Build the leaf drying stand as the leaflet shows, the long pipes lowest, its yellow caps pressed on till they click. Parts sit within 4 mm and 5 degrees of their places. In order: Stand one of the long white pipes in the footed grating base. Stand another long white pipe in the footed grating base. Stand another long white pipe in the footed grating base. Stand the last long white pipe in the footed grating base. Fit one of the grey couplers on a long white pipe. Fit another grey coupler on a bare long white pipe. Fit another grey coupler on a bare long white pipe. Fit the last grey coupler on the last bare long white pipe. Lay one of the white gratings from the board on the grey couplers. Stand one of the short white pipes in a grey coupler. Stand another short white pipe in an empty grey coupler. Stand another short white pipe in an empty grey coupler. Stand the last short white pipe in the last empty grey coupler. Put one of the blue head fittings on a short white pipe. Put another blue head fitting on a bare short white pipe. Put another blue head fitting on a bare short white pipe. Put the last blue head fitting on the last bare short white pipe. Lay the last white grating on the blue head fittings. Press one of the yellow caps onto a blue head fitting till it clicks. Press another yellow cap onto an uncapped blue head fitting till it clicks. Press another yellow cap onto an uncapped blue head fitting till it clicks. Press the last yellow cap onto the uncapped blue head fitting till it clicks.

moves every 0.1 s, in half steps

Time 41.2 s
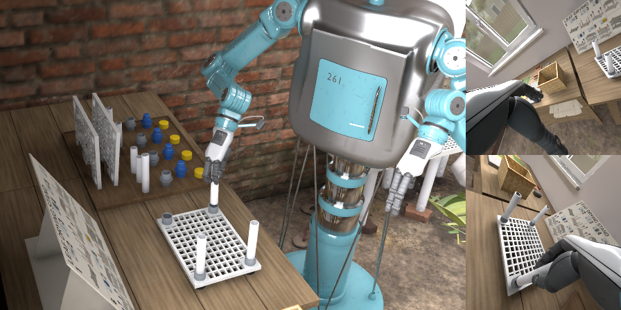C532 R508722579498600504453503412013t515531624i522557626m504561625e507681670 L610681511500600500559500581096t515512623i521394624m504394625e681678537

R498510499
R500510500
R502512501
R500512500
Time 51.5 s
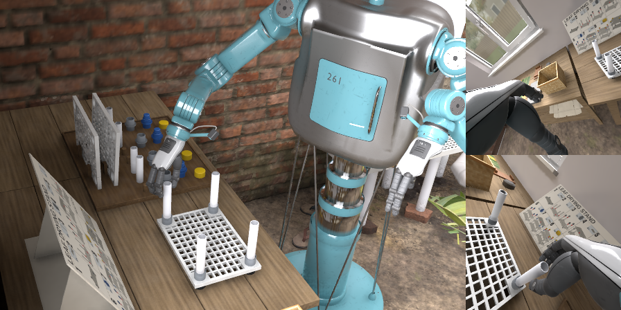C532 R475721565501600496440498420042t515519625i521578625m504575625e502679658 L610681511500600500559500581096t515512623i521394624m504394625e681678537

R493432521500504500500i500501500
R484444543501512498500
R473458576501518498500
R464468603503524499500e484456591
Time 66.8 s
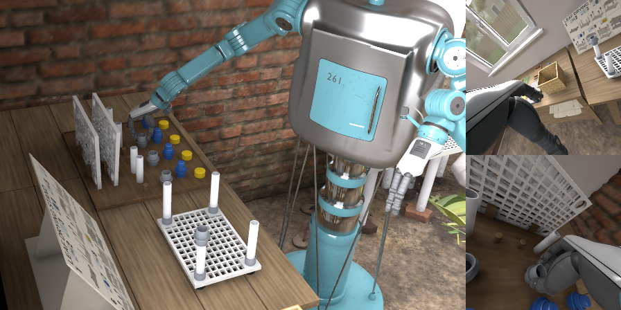C532 R445746670500600500401500514023t515524624i521563626m504562625e523669707 L610681511500600500559500581096t515512623i521394624m504394625e681678537

R501480498500498500500
R510464485500494500500t501505499i499496499m500499499
R525448461500488500500t501506499
R539440435500482500500
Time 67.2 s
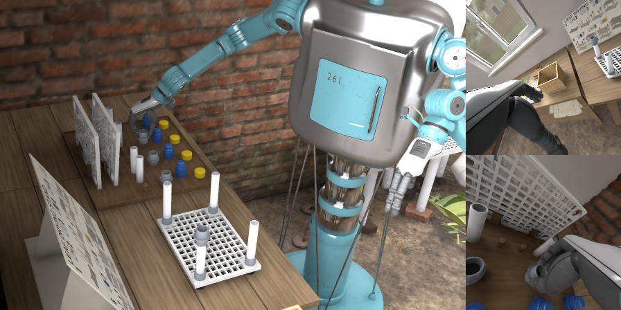C532 R447739667500600500400500510023t515525624i521563626m504562625e523665710 L610681511500600500559500581096t515512623i521394624m504394625e681678537

R552438414500476500500t501507499i500495499
R559442402500472500500i500494499e485482503
R563446398501468498500t501508498i500493498e474482498
R564450396501466498500m500498500e466488487
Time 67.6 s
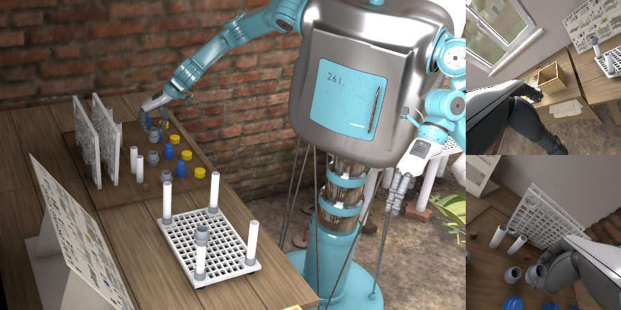C532 R459726647499600500401499490022t515525624i521563626m504563625e521662711 L610681511500600500559500581096t515512623i521394624m504394625e681678537

R565454394499464497500e461490479
R565454394498462499500i499494498e453488473
R565456394498460499500
R566458392499460497500
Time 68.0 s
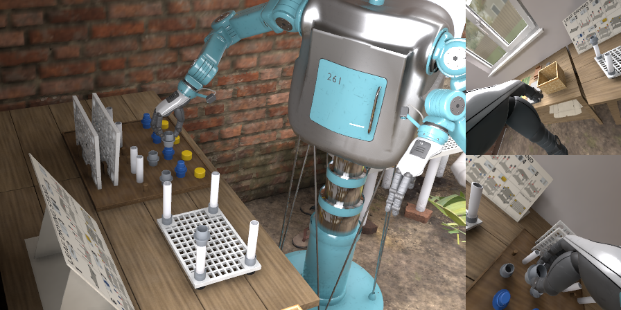C532 R472717624499600500407500463022t515525624i521563626m504562625e511660705 L610681511500600500559500581096t515512623i521394624m504394625e681678537

R566458392499460497500
R566460392500460500500
R566464392500458500500
R569466392498458499500
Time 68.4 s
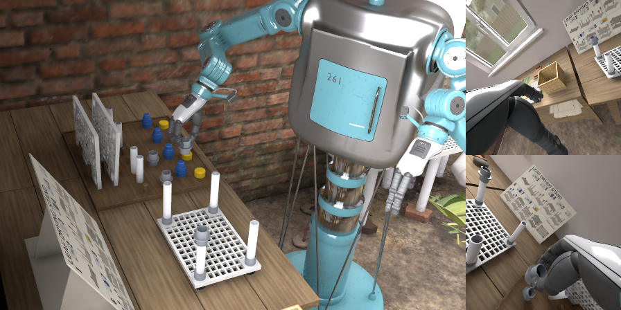C532 R486708602499600501422500438022t515525624i521563626m504562625e502665690 L610681511500600500559500581096t515512623i521394624m504394625e681678537

R569470392499458497500
R570472390499458497500
R569476387498460499500
R569480387498460499500
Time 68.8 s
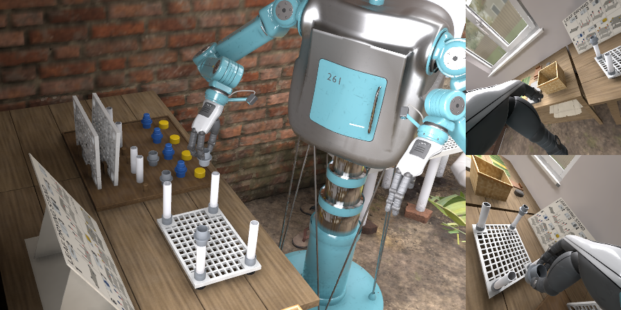C532 R501702578500600501444501417022t515525624i521563626m504562625e500676667 L610681511500600500559500581096t515512623i521394624m504394625e681678537

R571484388498462499500
R570488390498464499500
R570492390498466499500
R571498388498468499500
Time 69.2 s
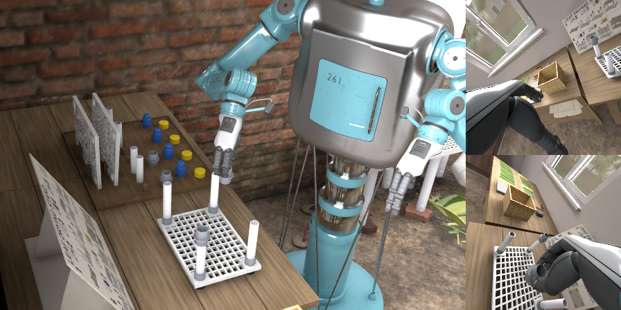C532 R515700554500600501468501405022t515525624i521563626m504562625e504679642 L610681511500600500559500581096t515512623i521394624m504394625e681678537

R571506388498470499500
R566514397498474499500
R556524412498480499500
R541530436498486499500t502508499
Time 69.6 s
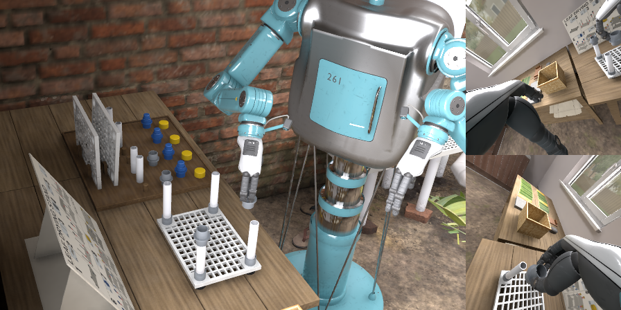C532 R529702532500600501487501401022t515525624i521563626m504562625e511678622 L610681511500600500559500581096t515512623i521394624m504394625e681678537

R523532465
R507526486
hold
hold
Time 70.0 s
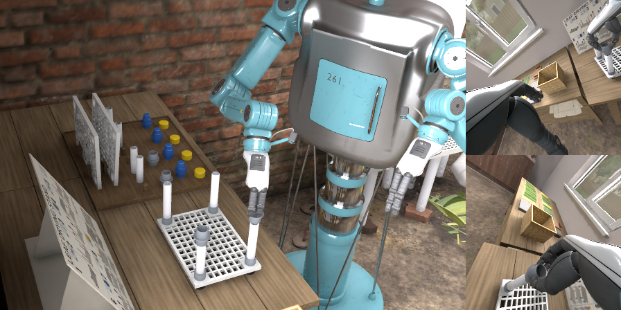C532 R532707527500600500490500400022t516525624i521563626m504562625e515679618 L610681511500600500559500581096t515512623i521394624m504394625e681678537

hold
hold
hold
R500502500
R500508500499500497500
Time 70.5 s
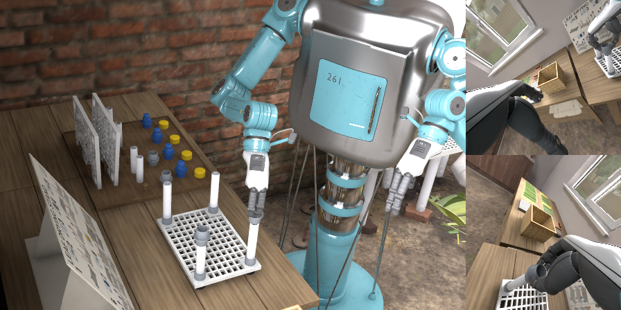C532 R532707527501600500490500401022t516525624i521563626m504562625e515679619 L610681511500600500559500581096t515512623i521394624m504394625e681678537

R500512500500500496500
R498512499
R500512500
R500512500
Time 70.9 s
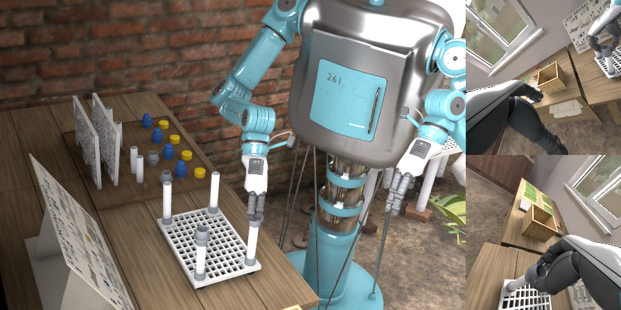C532 R532710527502600500490500401022t516525624i521563626m504562625e515680620 L610681511500600500559500581096t515512623i521394624m504394625e681678537

R500512500
R500512500
R500512500
R500510500
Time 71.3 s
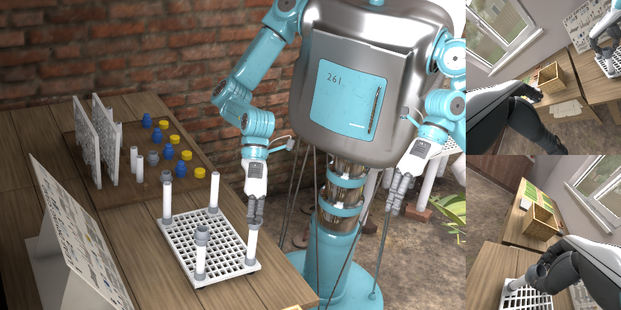C532 R532713527502600500490500401022t516525624i521563626m504562625e515680620 L610681511500600500559500581096t515512623i521394624m504394625e681678537

R500510500
R500512500
R500510500
hold
hold
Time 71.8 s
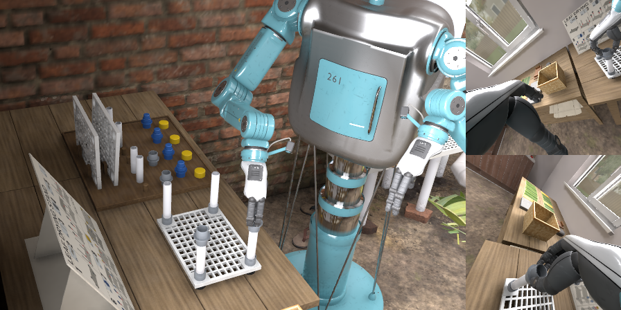C532 R532714527502600500490500401023t515525624i521563625m504562625e516681621 L610681511500600500559500581096t515512623i521394624m504394625e681678537

Rt500504499i500497499
R499502502t500501500i500500501m500500501
Rt500499500i500501500m500501500
R500502500t500498500i500501500m500502500
R500500500t500498500i500502499m500503499
R500494500t500497500i500503500m500504500
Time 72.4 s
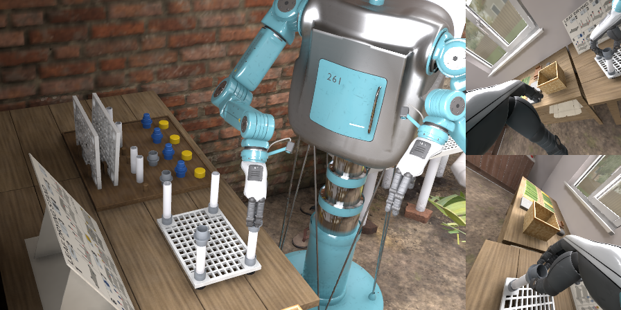C532 R532714527502600500490500401027t515523625i521565625m504564625e516681621 L610681511500600500559500581096t515512623i521394624m504394625e681678537

R500482500t500493500i500510500m500512500
R496470503t500492500i500512500m500512500
R487460520500506500500t500496500i500509500
R473456542501512498500
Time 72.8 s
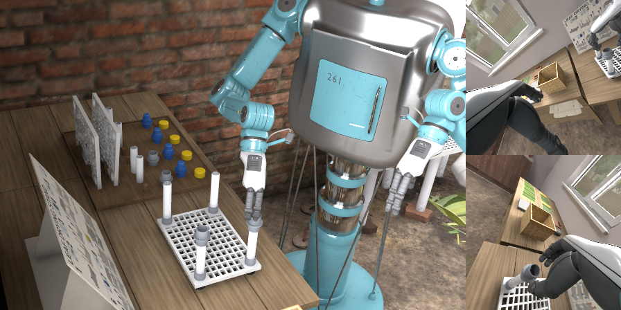C532 R530707530502600500487500401046t515516625i521577626m504577625e514680621 L610681511500600500559500581096t515512623i521394624m504394625e681678537

R453464572502520496500i500501500
R436474595505526496500e455500576
R428486607506532494500
R426496610507534490500
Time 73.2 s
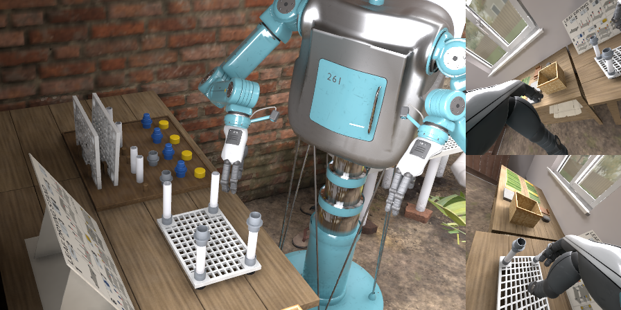C532 R517702550506600501468503405046t515516625i521577626m504577625e506680636 L610681511500600500559500581096t515512623i521394624m504394625e681678537

R425506612507536488500
R425512612506538489500
R425518612505540491500
R426522610504542493500
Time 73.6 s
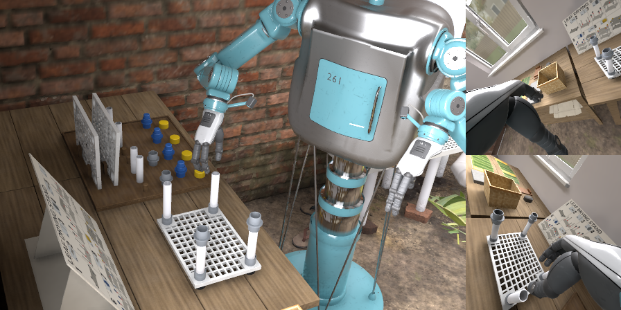C532 R502705574515599501443509418046t515516625i521577626m504577625e502679660 L610681511500600500559500581096t515512623i521394624m504394625e681678537

R426528610503542495500
R429534609503542499500
R431538608503542504500
R432540607503542506500
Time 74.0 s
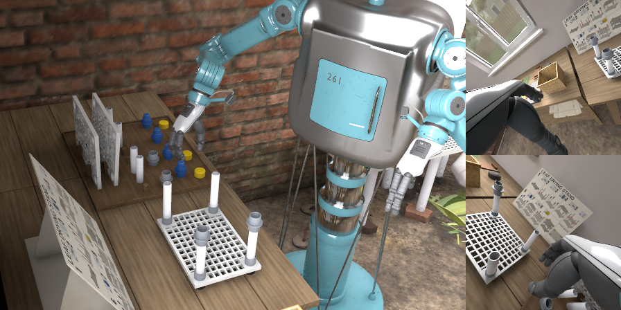C532 R487712597515599497421510440046t515516625i521577626m504577625e503672684 L610681511500600500559500581096t515512623i521394624m504394625e681678537

R431542604504540509500
R431544604503540511500
R433548605504538514500
R434550603507536513500
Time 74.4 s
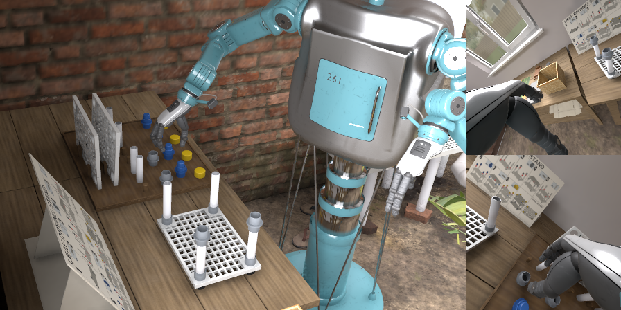C532 R473722620506600497407504465046t515516625i521577626m504577625e510666700 L610681511500600500559500581096t515512623i521394624m504394625e681678537

R435554601508534511500e538498536
R437558598505532507500e535502528
R445562586503526506500e530510516
R456560570503520504500
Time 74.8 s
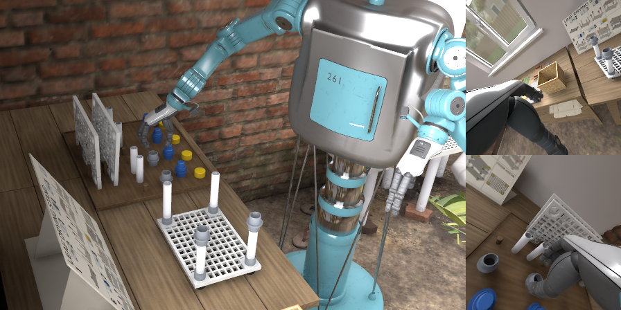C532 R460734639501600499401501485046t515516625i521577626m504577625e517666706 L610681511500600500559500581096t515512623i521394624m504394625e681678537

R473550542
R487536520502504501500
R494518506
hold
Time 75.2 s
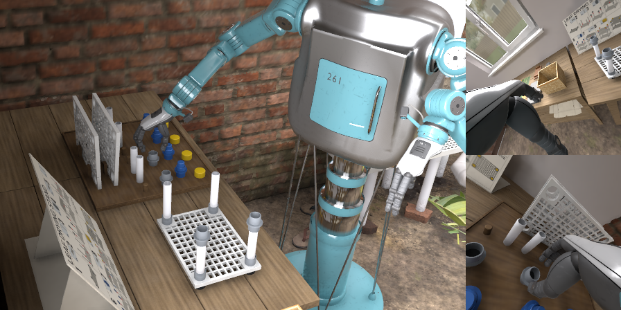C532 R457740643500600500401500488046t515516625i521577626m504577625e519669705 L610681511500600500559500581096t515512623i521394624m504394625e681678537

hold
hold
R500506500t500506500i500494500m500495500
R500514500
R500520500t500505500i500494500m500495500
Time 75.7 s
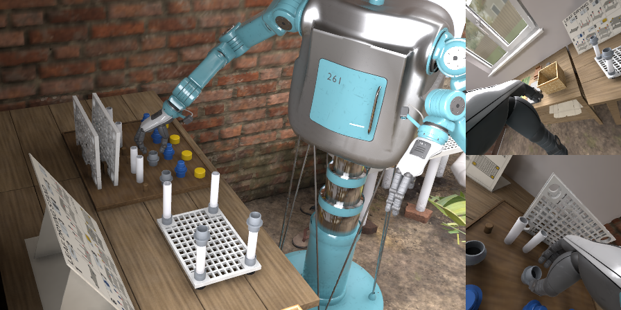C532 R457742643500600500401501488036t515521625i521572626m504573625e520669705 L610681511500600500559500581096t515512623i521394624m504394625e681678537

R501524498t500505500i500494500m500495500
R503522499t500504500i500494500m500495500
R500516500t500505500i500494500m500495500
R500508500t500505500i500494500m500495500
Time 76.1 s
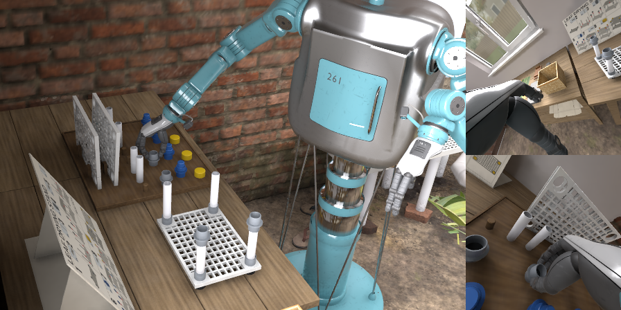C532 R457746643500600500401500488026t515525625i521566626m504567625e521672703 L610681511500600500559500581096t515512623i521394624m504394625e681678537

Rt499500500m500495501
Ri500499499m500495500
Rt500500499m500495500
Rm500494499
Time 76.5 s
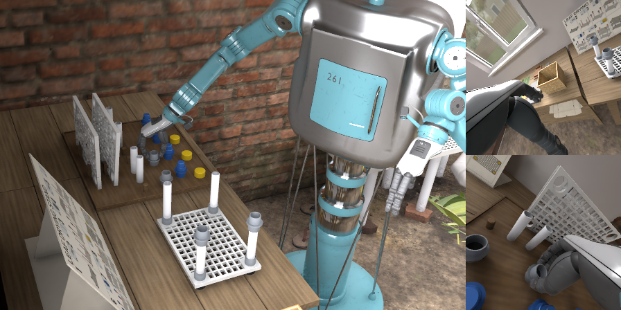C532 R458746643500600500401500488024t515524625i521565625m504561626e521672703 L610681511500600500559500581096t515512623i521394624m504394625e681678537

Rt501506499i500496499m500499499
Rt501511498i499494499m500499499
R500492500t500509498i500496499m500500499
R500480500500498500500t500507499i500496499
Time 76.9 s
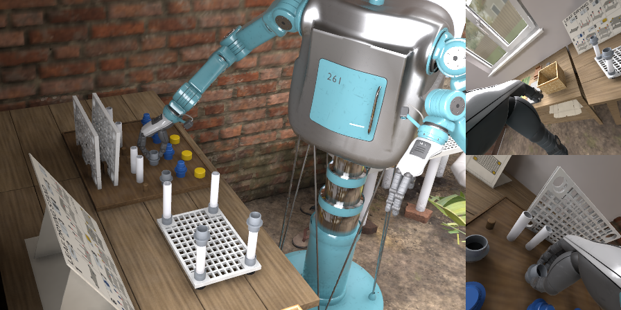C532 R458745643501600500401501488022t515526624i521564625m504562625e521672703 L610681511500600500559500581096t515512623i521394624m504394625e681678537

R507458488500492500500i500495499m500498499
R520436470500486500500
R534422448500476500500e473460513
R547416428500468500500e463458505
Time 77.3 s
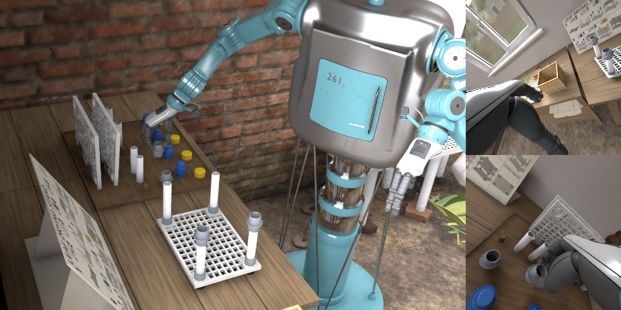C532 R463731635500600500403500475022t515526625i522564626m504562625e518666706 L610681511500600500559500581096t515512623i521394624m504394625e681678537

R555416414500462500500t500508498i499494498e456462493
R559422407498458499500t500509498m501497499e450468478
R560428403499454497500
R562432399501454498500
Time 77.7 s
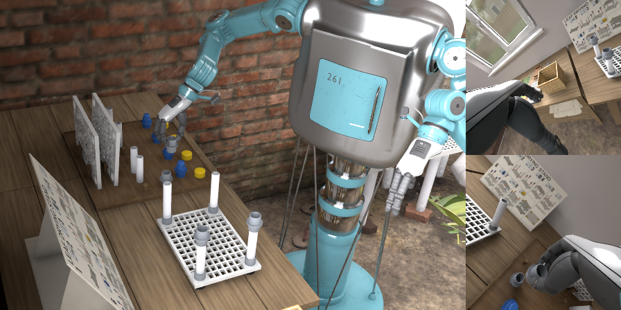C532 R475715615500600500416500446022t514526624i521564625m504562625e507659702 L610681511500600500559500581096t515512623i521394624m504394625e681678537

R565438399500454500500
R571446400498454499500
R580456400498456499500
R588466402498458499500
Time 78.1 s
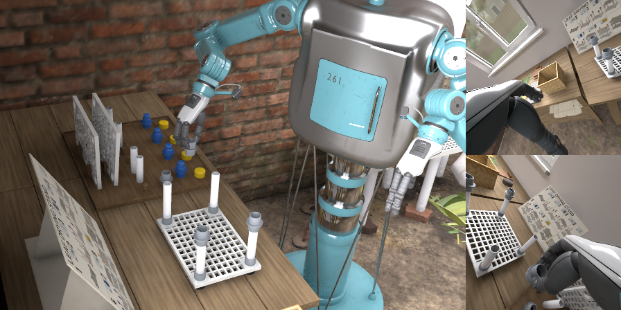C532 R491705594500600500437500422022t514526624i521564625m504562625e499663688 L610681511500600500559500581096t515512623i521394624m504394625e681678537

R590482412499464497500
R583500424499472497500
R563516445498480499500
R536524471
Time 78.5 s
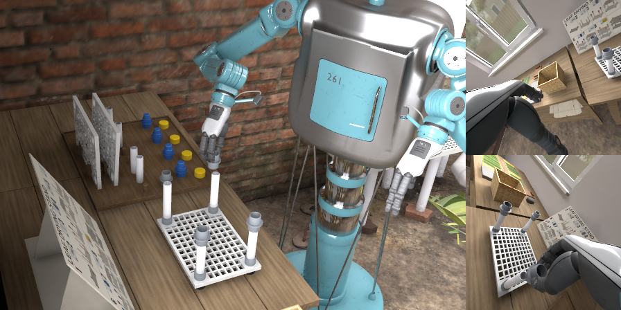C532 R506705580500600500453500412022t514526624i521564625m504562625e500675671 L610681511500600500559500581096t515512623i521394624m504394625e681678537

R515522490
hold
R500504500
hold
hold
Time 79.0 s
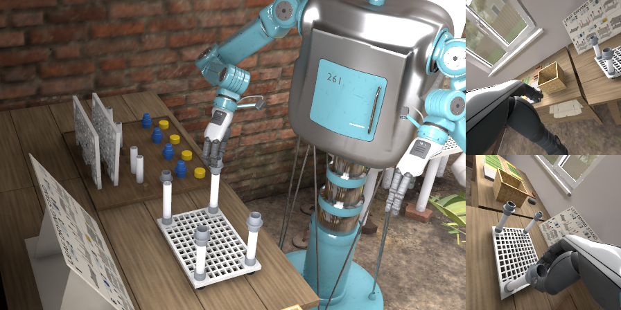C532 R507708579501600500453500412022t514526624i521564625m504562625e502677671 L610681511500600500559500581096t515512623i521394624m504394625e681678537

hold
R500504500499500497500
R500508500498500495500
R500512500
R500512500
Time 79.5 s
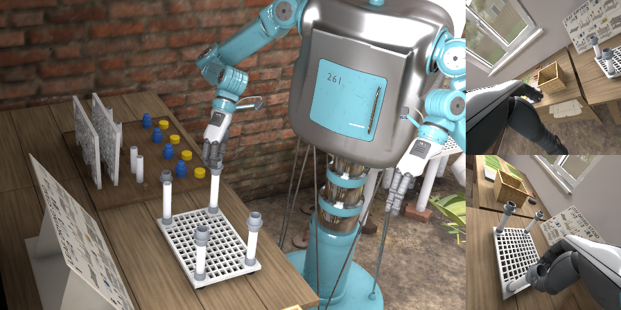C532 R507709579503600499453500412022t514526624i521564625m504562625e502677672 L610681511500600500559500581096t515512623i521394624m504394625e681678537

R500510500
R500510500
R500512500
R500512500
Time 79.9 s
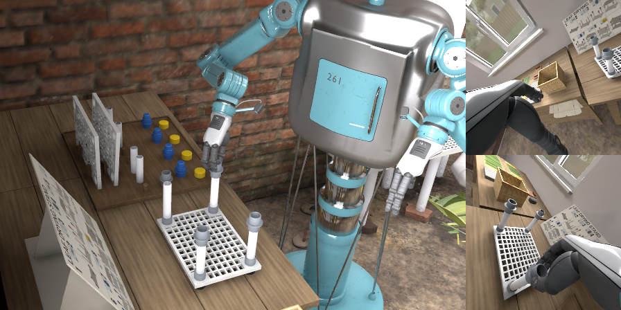C532 R507711579503600499453500412022t514526624i521564625m504562625e503677672 L610681511500600500559500581096t515512623i521394624m504394625e681678537

R500512500
R500510500
R500510500
R500510500
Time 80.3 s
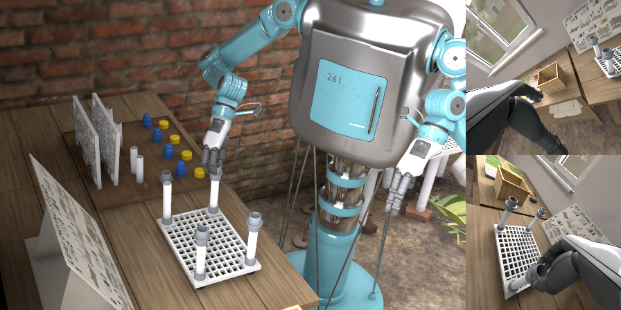C532 R507714579503600499453500412022t514526624i521564625m504562625e504678673 L610681511500600500559500581096t515512623i521394624m504394625e681678537

hold
R500504500
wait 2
R502502501t501507499m500498500
Rt500503500i500498500m500499500
R500500500t500499500i500501500m500501500
Rt500499500i500501500
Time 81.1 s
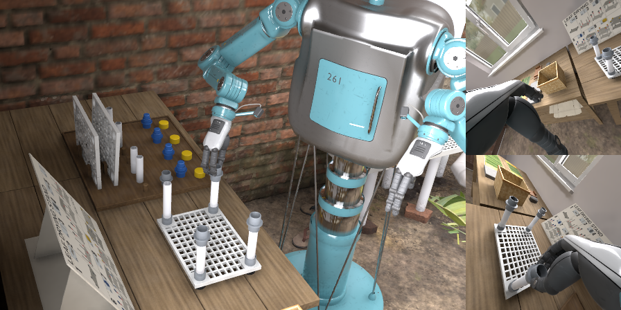C532 R507714579503600499453500412025t514524625i521565625m504563625e504678673 L610681511500600500559500581096t515512623i521394624m504394625e681678537

R500500500t500498500i500502500m500502500
R500496500t500498500i500503500m500503500
R500484500t500495500i500506500m500506500
R497472501t501491500i500511500m500513500
R488460510500504500500t501494500
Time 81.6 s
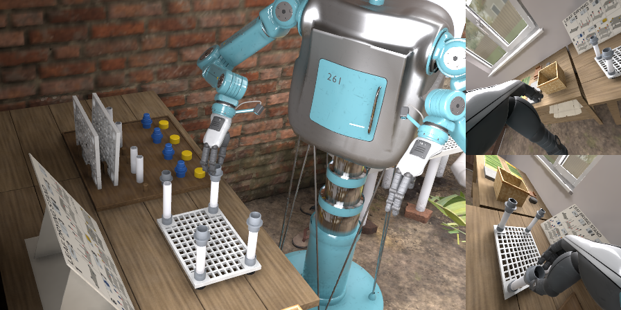C532 R507711579503600499453500412037t514519625i521572625m504570625e503677672 L610681511500600500559500581096t515512623i521394624m504394625e681678537

R477456522500512500500
R454470544502520501500
R433494562502526501500
R422524574502532501500
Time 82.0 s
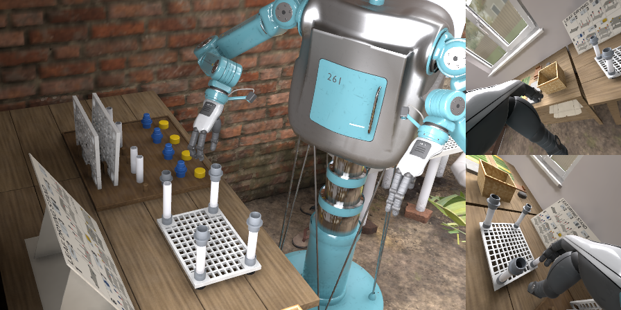C532 R498705588502600499441501419046t515516625i521577625m504577625e500671680 L610681511500600500559500581096t515512623i521394624m504394625e681678537

R420546578502538501500
R426562576502540501500
R430574572501540503500
R432582568503540504500
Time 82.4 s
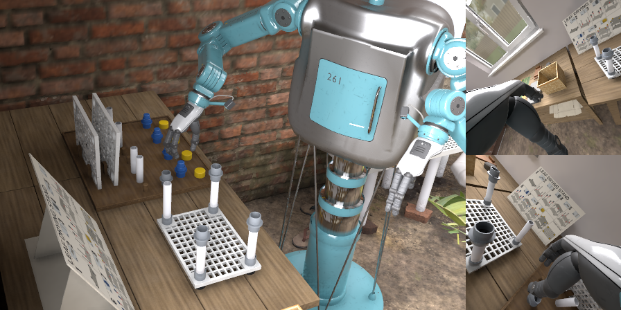C532 R482718604502600499421501439046t515516625i521577625m504577625e504665693 L610681511500600500559500581096t515512623i521394624m504394625e681678537

R438586562504536502500e530518520
R451584551502530501500e528524508
R467578537501522503500
R483558520
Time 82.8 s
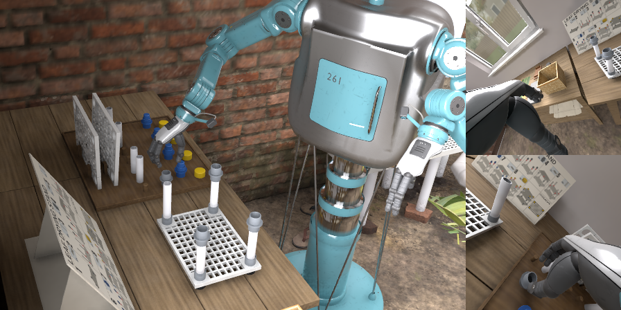C532 R472735615501600500409501458046t515516625i521577625m504577625e510670696 L610681511500600500559500581096t515512623i521394624m504394625e681678537

R493538510
R496518503
hold
R500500500500502500500
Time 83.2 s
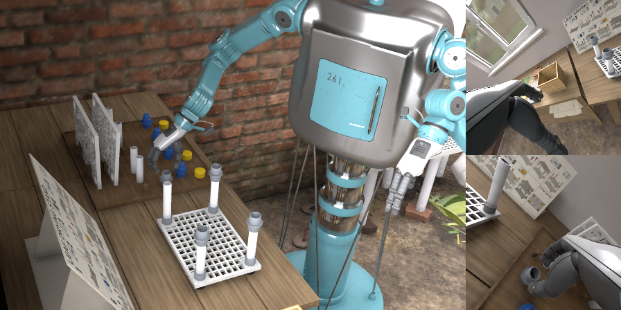C532 R470740616500600500409500458046t515516625i521577625m504577625e512672695 L610681511500600500559500581096t515512623i521394624m504394625e681678537

hold
hold
R501506498t500507500i500495500m500495500
R500512500
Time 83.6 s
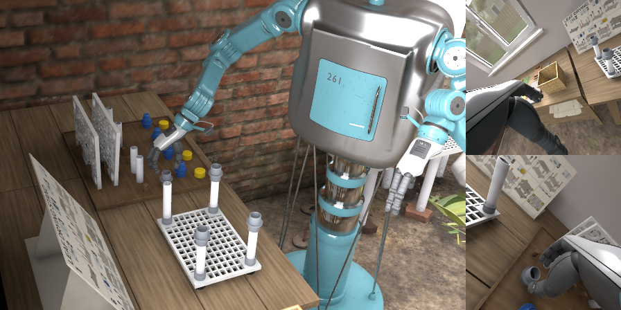C532 R470740616500600500409500459044t515517625i521576625m504576625e512673695 L610681511500600500559500581096t515512623i521394624m504394625e681678537

R500522500t500507500i500495500m500495500
R500526500t500505500i500495500m500495500
R500522500t500505500i500495500m500495500
R500514500t500505500i500495500m500495500
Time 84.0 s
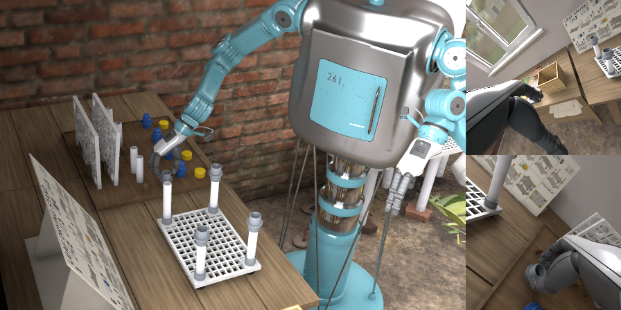C532 R470745616500600500409500459029t515525625i521569625m504569625e514675694 L610681511500600500559500581096t515512623i521394624m504394625e681678537

R500508500t500505500i500495500m500495500
Rt500501500i500499500m500495500
Rm500495500
Rt500504499i500497499m500499499
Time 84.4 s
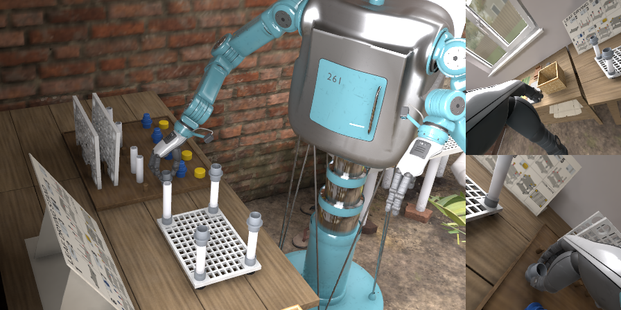C532 R470746616500600500409500459024t515526625i521567626m504564626e514675693 L610681511500600500559500581096t515512623i521394624m504394625e681678537

Rt500508498i500494499m500499499
Rt500509498
Rt501508498
R500494500
